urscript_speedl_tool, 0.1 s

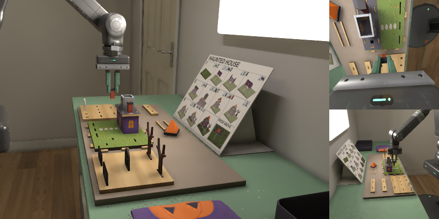R -177 222 1071, 0 100 0, -95 0 -31, 16. Base. Camera 366, 1 26 97, 100 -4 0

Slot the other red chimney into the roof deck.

speedl(in_tool([0.113, -0.087, -0.044, 0.00, 0.00, 0.00]), a=5)
rq_move(255)
set_base([0.000, 0.000, 0.00])
